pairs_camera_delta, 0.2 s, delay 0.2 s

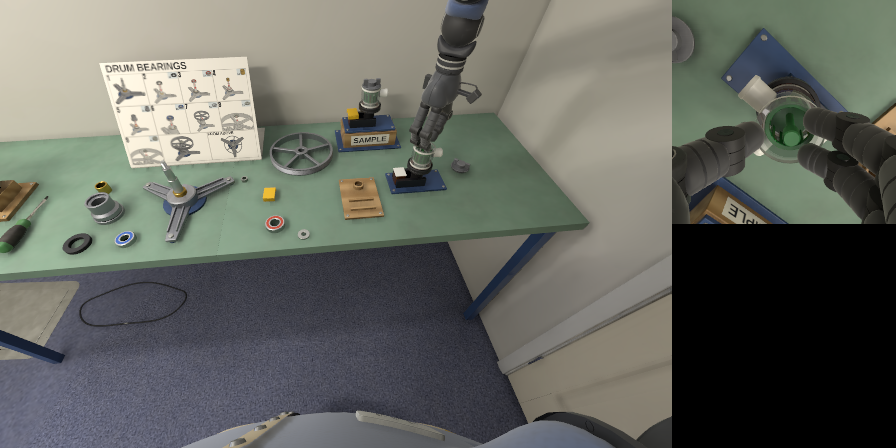R 249 -229 773, 0 64 77, -70 55 -46, 27, tips 0 -26 176, 15 24 178, -15 22 178. Base. Camera 605, 0 -64 -77

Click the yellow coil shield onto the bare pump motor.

position x=-20 y=-9 z=-15 rotation rx=-0.1 ry=-1.0 rz=-1.1 grip=+23 thumb thumb_x=+0 thumb_y=-12 thumb_z=+1 index index_x=+0 index_y=+13 index_z=+0 middle middle_x=+0 middle_y=+14 middle_z=+0
